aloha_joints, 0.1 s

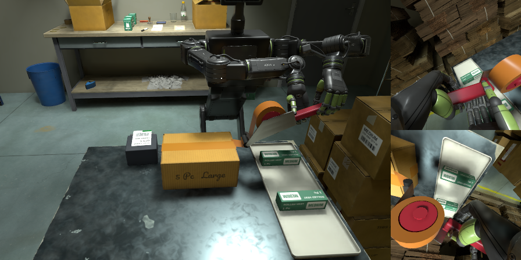R joints 93 -12 -89 83 42 -99 -66, 529 116 228, 96 -29 -7, 0 24 -97, 16, tips 17 29 125, 21 61 126, 4 60 126, -12 58 120, -27 56 109. L joints 107 54 -91 105 80 -67 58, 535 190 258, 2 -22 -97, -100 3 -2, 28, tips 15 -23 124, 21 -66 125, 4 -66 124, -13 -62 121, -28 -64 109. Torso joints 369. Base. Camera 1319 -287 680, -85 6 -53, 7 100 0
[1.875, 0.944, -1.582, 1.837, 1.396, -1.172, 1.005, 0.29, 0.015, -0.023, 0.124, 0.021, -0.066, 0.125, 0.004, -0.066, 0.124, -0.013, -0.062, 0.121, -0.028, -0.064, 0.109, 1.617, -0.206, -1.551, 1.441, 0.740, -1.724, -1.157, 0.17, 0.017, 0.029, 0.125, 0.021, 0.061, 0.126, 0.004, 0.060, 0.126, -0.012, 0.058, 0.120, -0.027, 0.056, 0.109, 0.369, 0.000, 0.000, 0.000]

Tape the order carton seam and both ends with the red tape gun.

[1.867, 0.936, -1.589, 1.833, 1.391, -1.182, 1.025, 0.14, 0.018, -0.053, 0.113, 0.020, -0.051, 0.120, 0.004, -0.059, 0.122, -0.012, -0.059, 0.120, -0.028, -0.065, 0.109, 1.613, -0.195, -1.546, 1.453, 0.744, -1.720, -1.165, 0.01, 0.016, 0.057, 0.114, 0.019, 0.041, 0.118, 0.005, 0.053, 0.124, -0.012, 0.052, 0.118, -0.026, 0.053, 0.108, 0.369, 0.000, 0.000, 0.000]
